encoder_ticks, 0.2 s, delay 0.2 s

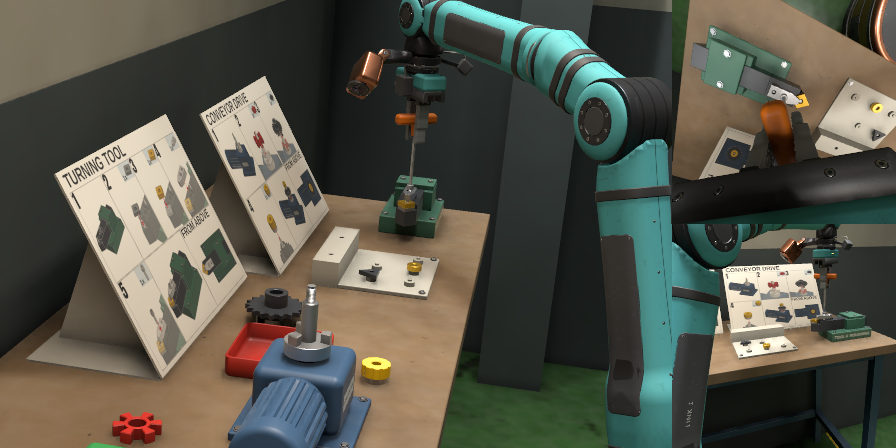R joints 42 13 74 0 94 -88, 595 -486 200, 0 1 -100, -71 70 1, 19. Camera 85 1523 643, 30 -91 -29, -94 -33 7
2531,2193,2888,2051,3112,1051,19

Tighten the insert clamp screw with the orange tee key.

2530,2189,2894,2049,3105,1638,0
